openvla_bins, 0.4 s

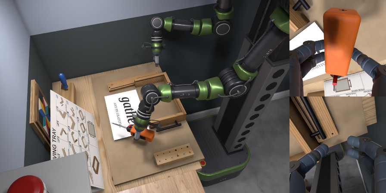R 70 -208 1447, 2 57 82, -2 -82 57, 32, tips 0 -25 146, 12 24 146, -12 24 146. L -18 163 1128, -6 52 85, -39 77 -50, 35, tips 0 28 145, 12 -25 145, -12 -25 145. Base. Camera 1951, -3 -64 -77

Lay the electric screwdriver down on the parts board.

128 128 128 128 128 128 65 128 128 128 128 128 128 128 128 128 128 184 110 124 91 83 41 128 128 128 128 128 128 128 128 128 128 128 128
